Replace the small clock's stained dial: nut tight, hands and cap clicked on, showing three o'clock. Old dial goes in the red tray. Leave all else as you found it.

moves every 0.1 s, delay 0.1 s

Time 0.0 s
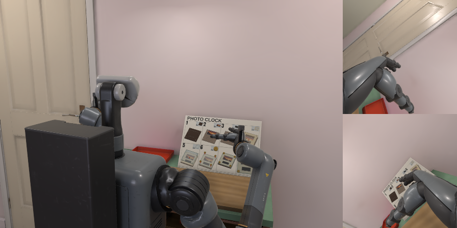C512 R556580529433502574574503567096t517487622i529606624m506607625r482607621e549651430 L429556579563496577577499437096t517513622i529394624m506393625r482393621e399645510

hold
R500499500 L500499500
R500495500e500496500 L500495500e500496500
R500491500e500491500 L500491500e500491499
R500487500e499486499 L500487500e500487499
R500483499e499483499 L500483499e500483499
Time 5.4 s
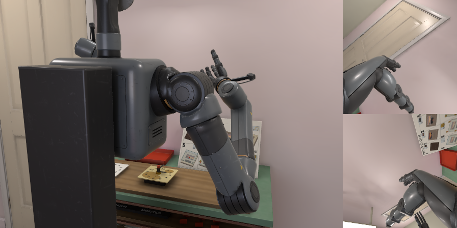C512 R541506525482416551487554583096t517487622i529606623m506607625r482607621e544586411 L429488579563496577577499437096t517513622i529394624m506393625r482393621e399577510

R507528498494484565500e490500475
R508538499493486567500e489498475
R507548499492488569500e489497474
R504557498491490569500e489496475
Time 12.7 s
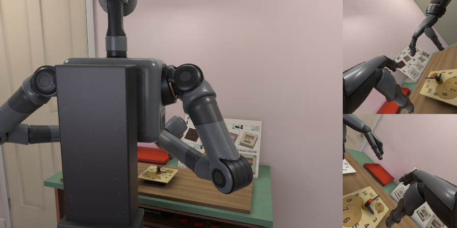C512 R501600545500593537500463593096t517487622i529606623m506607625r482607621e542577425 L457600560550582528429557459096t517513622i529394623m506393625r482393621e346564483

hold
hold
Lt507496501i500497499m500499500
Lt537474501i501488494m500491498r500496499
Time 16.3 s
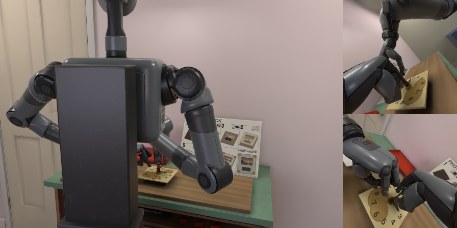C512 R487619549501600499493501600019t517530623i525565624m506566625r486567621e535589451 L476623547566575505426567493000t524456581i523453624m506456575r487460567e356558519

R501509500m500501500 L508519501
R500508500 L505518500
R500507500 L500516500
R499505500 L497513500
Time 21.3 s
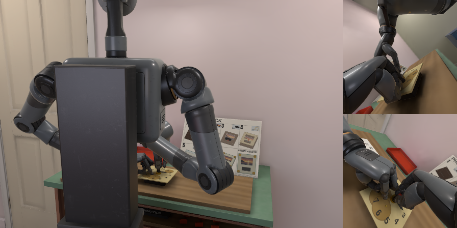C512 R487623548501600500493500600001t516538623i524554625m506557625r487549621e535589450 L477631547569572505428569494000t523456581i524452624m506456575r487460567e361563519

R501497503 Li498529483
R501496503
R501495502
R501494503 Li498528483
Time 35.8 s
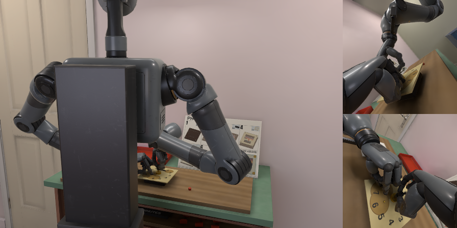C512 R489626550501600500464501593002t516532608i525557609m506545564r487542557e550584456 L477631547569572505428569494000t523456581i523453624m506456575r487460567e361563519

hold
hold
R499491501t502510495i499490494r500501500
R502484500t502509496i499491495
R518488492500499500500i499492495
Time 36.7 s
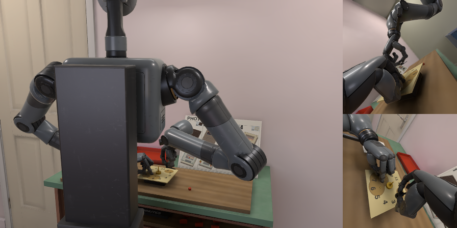C512 R505622540501600500460500592002t516532608i525557609m506545564r486543557e565569441 L477631547569572505428569494000t523456581i523453624m506456575r487460567e361563519

R556510469499495499500
R554510470500495500500
R549509473500496500500
R541511478499497499500
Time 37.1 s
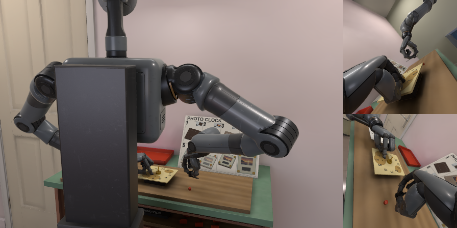C512 R529626526501600500453500588002t517533607i525557609m506545564r486543557e576542430 L477631547569572505428569494000t523456581i523453624m506456575r487460567e361563519

R531514483499498499500
R520521490 Li498528482
R510525496
R504522500
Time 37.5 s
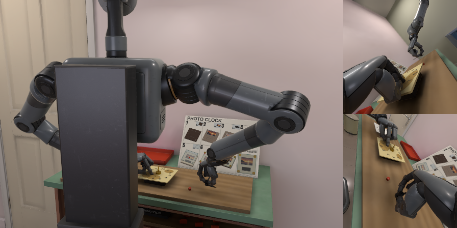C512 R542633519501600500451501587002t517533607i525557609m506545564r486543557e578537430 L477631547569572505428569494000t523456581i523453624m506456575r487460567e361563519

R501517501500500500500
R499513502 L493518500
R498510502 Li498527483
R499506501
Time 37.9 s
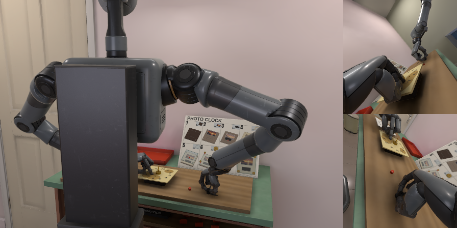C512 R542640519501600500451500587002t517533607i525557609m506545564r486543557e577541431 L478631547569572505428569493000t523456581i523453624m506456575r487460567e361563519

R500505500
hold
hold
Rt501503499i500497498
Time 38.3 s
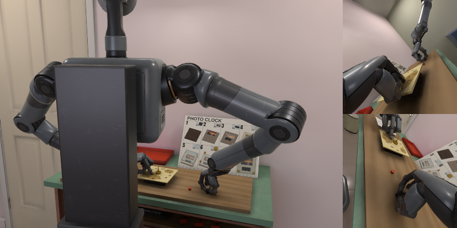C512 R542640519501600501451500587002t516533606i525557609m506545564r486543557e577541431 L478631547569572505428569493000t523456581i523453624m506456575r487460567e361563519

R501503500t500500501i500499500
R501502500t500499500i500501500
Rt500498500i500502500
R500500501
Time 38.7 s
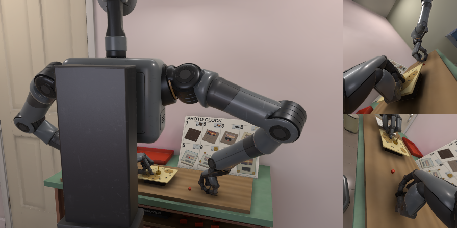C512 R542641519501600500451500587004t516531607i525558609m506545564r486543557e577541431 L478631547569572505428569493000t523456581i523453624m506456575r487460567e361563519

R499498502t500499500
R499492502 Li498527484
R500486501
R499476502i500501500m500499503r500499503
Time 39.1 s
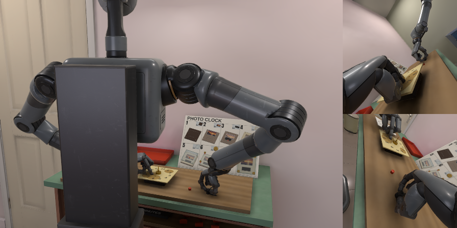C512 R542638519501600500451501587005t516530606i525560609m506545564r486543557e577538430 L477631547569572505428569493000t523456581i523453624m506456575r487460567e361563519

R495467505500501500500t501501501i500502500m500500506r500499505 Li498527484
R477468514500507500500m500500506r500499505
R459475524499515500500m500500506r500499505
R449483532500521500500m500499505r500499505
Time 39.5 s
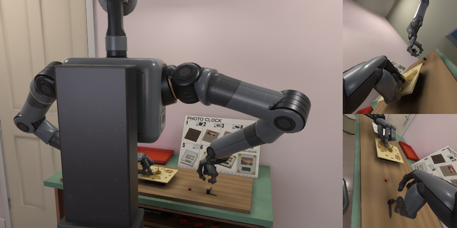C512 R536626523501600500458501591005t517531607i525561609m506544570r487542562e573544426 L477631547569572505428569494000t523456581i523453624m506456575r487460567e361563519

R444490535500524500500r500499504e448586510
R442494536500524500500m500500502
R442495536500523500500
R445495534500521500500
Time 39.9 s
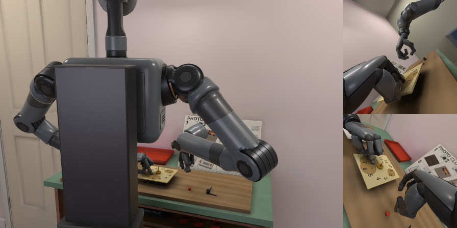C512 R512622536501600500492500600005t517531607i525562609m506544574r487541566e548578434 L477631547569573505428569494000t523456581i523453624m506456575r487460567e361563519

R450495530500519500500
R460497524500515500500
R471501518500512500500 Li498526484
R484509511500507500500
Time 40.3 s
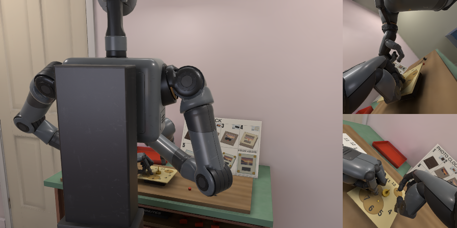C512 R492620547501600499519500598005t517531607i525562609m506544574r487541566e528591448 L477631547569572505428569493000t523456581i523453624m506456575r487460567e361563519

R493516506e498502505
R498516503
R500512502
R501507502
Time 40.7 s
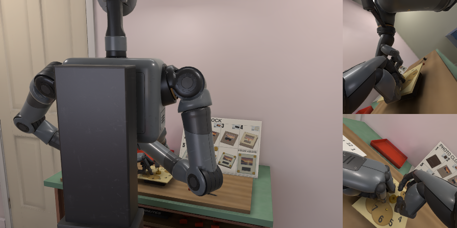C512 R488625549501600500522500597005t517531607i525562609m506544574r487541566e527591450 L477631547569572505428569493000t523456581i523453624m506456575r487460567e361563519

hold
R500501501
hold
hold
hold
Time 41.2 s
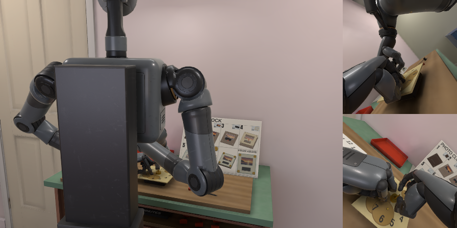C512 R489626549501600500522500597005t517531607i525562609m506544574r487541566e528591449 L477631547569572505428569493000t523456581i523453624m506456575r487460567e361563519

R499506501
R499511500
R500514500
R500513500
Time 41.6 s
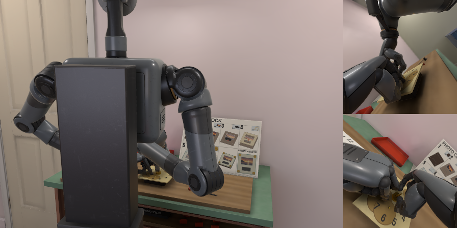C512 R489630549501600500522500597005t517531607i525562609m506544574r487541566e528591448 L477631547569572505428569493000t523456581i523453624m506456575r487460567e361563519

R500509501
hold
hold
Rt500504501i499496501
hold
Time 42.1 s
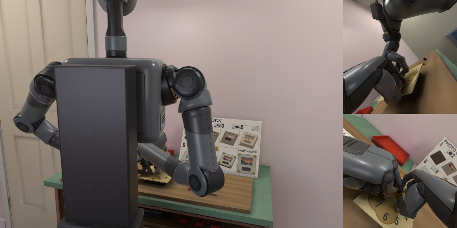C512 R489632549501600500522500597005t517531607i525562609m506544574r487541566e528591448 L477631547569572505428569494000t523456581i523453624m506456575r487460567e361563519

Ri499495500
Rt500503500i499495500
Ri499495500
Rt500503500i499495500
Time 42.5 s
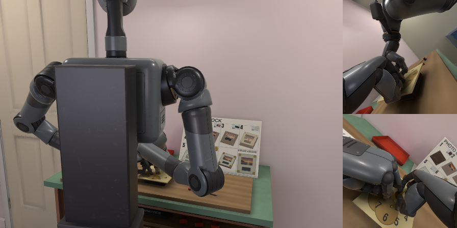C512 R489631549501600500522500597000t517535607i525556609m506544574r487541566e528591448 L477631547569572505428569493000t523456581i523453624m506456575r487460567e361563519

Rt500499500i500499500
Rt501502498i500496497m500500499r500500499
Rm500500498r500500498
R500501500t501504499i500496498m500500497r500500497
R500500500
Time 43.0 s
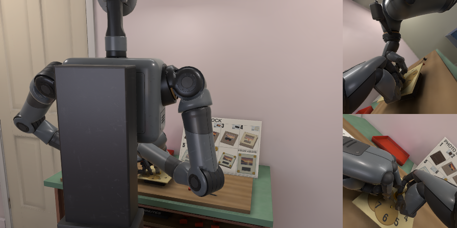C512 R489632549501600500522500597000t517536607i525554608m506544573r487541565e528591448 L477631547569572505428569493000t523456581i523453624m506456575r487460567e360563519

R500499501i500496499m500500498r500500498
R500498501m500500498
R500498501t500504498i499494497r500501498
R500497501t500506497i499493496m500500498
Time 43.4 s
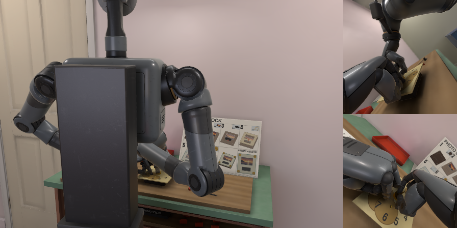C512 R489631549501600500522500597000t517537607i525554610m506544570r487541563e528591448 L477631547569572505428569493000t523456581i523453624m506456575r487460567e360563519

R500496501t501506497i500492495
R500496501t501507497i499491495m500500498r500500499
R500496502i499490494r500500498
R500496502t501507497i499489493m500500498
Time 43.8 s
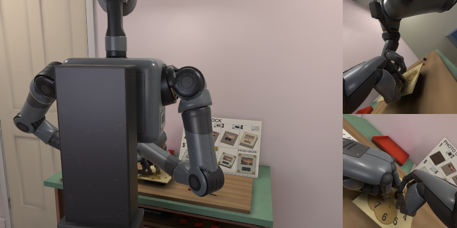C512 R489630548501600499522500597000t517539607i525554610m506544568r487541561e528591448 L477631547569572505428569493000t523456581i523453624m506456575r487460567e360563519

R500495501t502508496i499488492 Li498526485
Rt502509495r500500499
R499498501t503510495i499488492m500500499r500501499
Rt503511494i499487491m500501498r500501498
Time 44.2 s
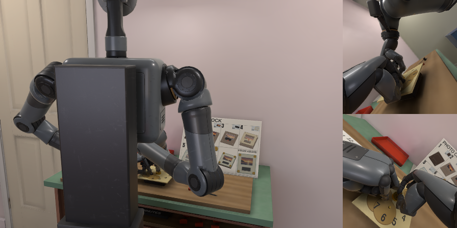C512 R489629549501600500522500597000t516538608i524553610m506544566r487542558e528591448 L477631547569572505428569493000t523456581i523453624m506456575r487460567e360563519

Li498525485
Rt503512493i499486490
R500500501 Li498525485
hold
hold
hold
R500501501
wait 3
Rt502508496i499490493m500500499r500500499
Rt501502499i500497498r500500499
Rt500499500i500501500m500500501r500500501
Rt500498500i500502500m500500501r500500501
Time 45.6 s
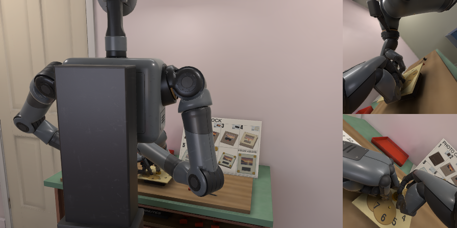C512 R489629549501600500522500597000t516538608i524554610m506545564r486542557e528591448 L477631547569572505428569493000t523456581i523453624m506456575r487460567e360563519

Rt500497500i500503500
R500500502t500497500i500503500
Rt500494500i500507500m500499502r500499502 Li498525485
Ri501506499m500499505r500499505
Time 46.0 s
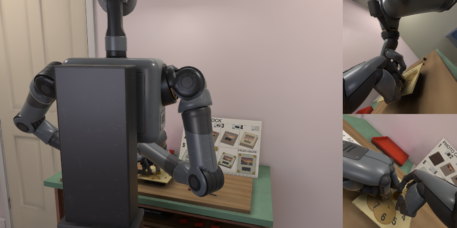C512 R489629549501600500522500597001t516534608i525558610m506545565r487542558e528591448 L477631547569572505428569493000t523456581i523453624m506456575r487460567e361563519

Rt501497500m500499507r500499505
Ri500501499m500500506r500499505
R500500502m500500504r500499504
R500495503m500500503
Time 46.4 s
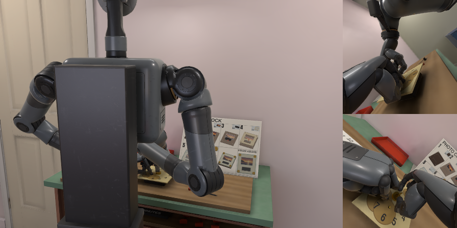C512 R489629549501600500522500597005t517531608i525562609m506544573r487540565e528591448 L477631547569572505428569493000t523456581i523453624m506456575r487460567e360563519

R499491503r500500502
R499494503
hold
Li498525486
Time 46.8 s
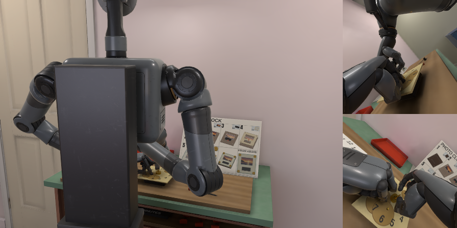C512 R489626549501600500522500597005t517531608i525562609m506544575r487540567e527591449 L477631547569572505428569493000t523456581i523453624m506456575r487460567e360563519

hold
hold
Li498524486
Li498523487
Li498524486
R501501502
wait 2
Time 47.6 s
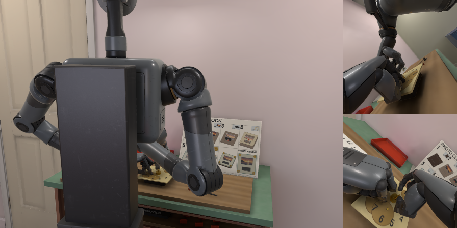C512 R489626549501600500522500597005t517531608i525562609m506544575r487540567e527591449 L477631547569572505428569493000t523456581i523453624m506456575r487460567e360563519

hold
R500506501
R500511500
R500514500
R500513501
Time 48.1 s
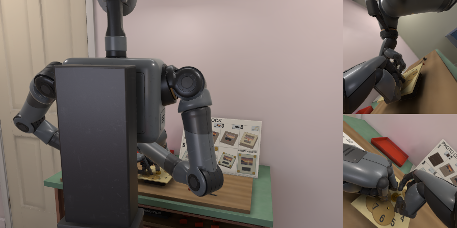C512 R489629549501600500522500597005t517531608i525562609m506544575r487540567e528591448 L477631547569572505428569493000t523456581i523453624m506456575r487460567e360563519

R500509501
hold
hold
Rt500502500i500497500
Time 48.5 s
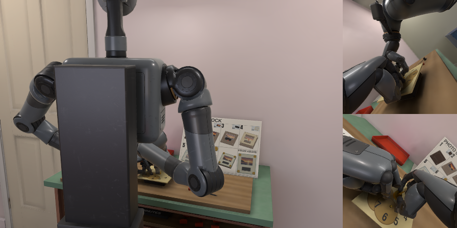C512 R489632549501600500522500597005t517531607i525562609m506544575r487540567e528591448 L477631547569572505428569494000t523456581i523453624m506456575r487460567e361563519

Rt500504500i499495500
Ri500500501
R499503502i500501500
Rt500503501
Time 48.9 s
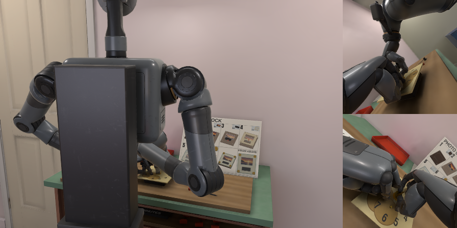C512 R489632549501600500522500597001t517534607i525561609m506544575r487540567e528591448 L477631547569572505428569494000t523456581i523453624m506456575r487460567e360563519

hold
hold
Rt501503500
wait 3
Li498524486
hold
Rt501500499i500498499
Rt502506497i500493497m500500498r500500498
Rt502511495i499488494m500500497r500500497
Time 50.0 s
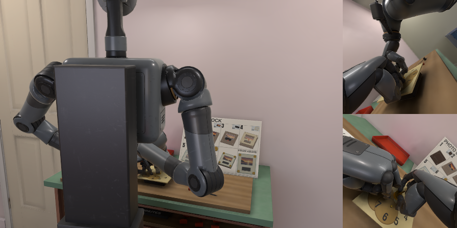C512 R489632548501600500522500597000t517536607i525560608m506544575r487540567e528591448 L477631547569572505428569494000t523456581i523453624m506456575r487460567e360563519

Rt502512494i499489494m500500497r500500497
R500501503t502513495i499492496m500500497r500500497
R500500503i499491495m500500497r500500497
R500499503t503513494m500500497r500500497
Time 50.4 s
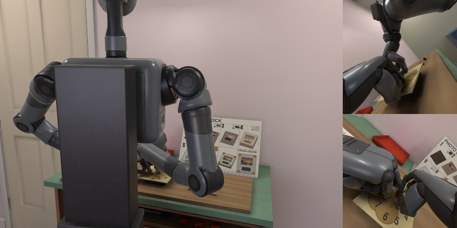C512 R489632548501600500522500597000t517538606i525556607m506544571r487541562e528591448 L477631547569572505428569494000t523456581i523453624m506456575r487460567e360563519

R500498503i499490494m500500497r500500497
Rt503514493i499489494m500500497
R500497504m500500497r500501497
R500496503
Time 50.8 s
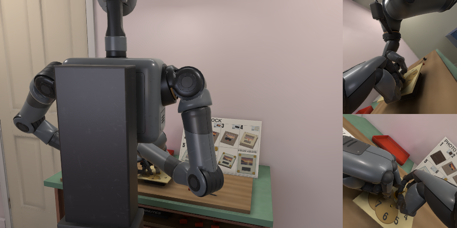C512 R489631548501600499522500597000t517538607i525556608m506544567r487541559e527591448 L477631547569572505428569493000t523456581i523453624m506456575r487460567e360563519

R500495503t503514492i499489493m500501498
R500495503t503514492i499488492m500501498r500501499
R500495503
R500494503
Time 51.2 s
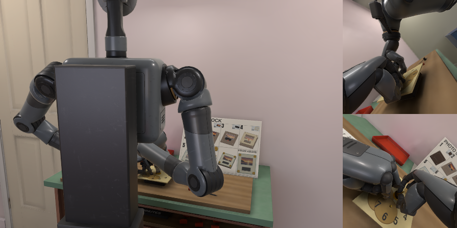C512 R489631548501600499522500597000t516539608i525555609m506545564r487542557e527591448 L477631547569572505428569493000t523456581i523453624m506456575r487460567e360563519

R500494503t504515491i499487491
hold
hold
hold
